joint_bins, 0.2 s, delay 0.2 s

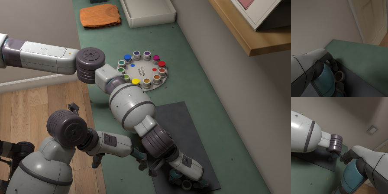R joints 99 60 -34 123 -115 100 -135, 679 -306 228, 0 0 -100, 100 0 0, 119, tips 21 -14 152, 30 130 154, 6 130 155. L joints 120 -4 -87 57 53 -64 54, 922 -283 7, 3 -1 -100, -97 26 -3, 24, tips 23 -28 133, 25 -90 135, 9 -55 92. Torso joints 281. Base. Camera 732 -805 1088, 4 67 -74, 100 -6 0

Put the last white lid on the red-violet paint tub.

128 128 128 128 128 128 128 255 128 128 128 128 128 128 128 128 128 128 128 128 128 128 128 128 37 128 128 128 128 130 128 128 128 128 128 128 128 128
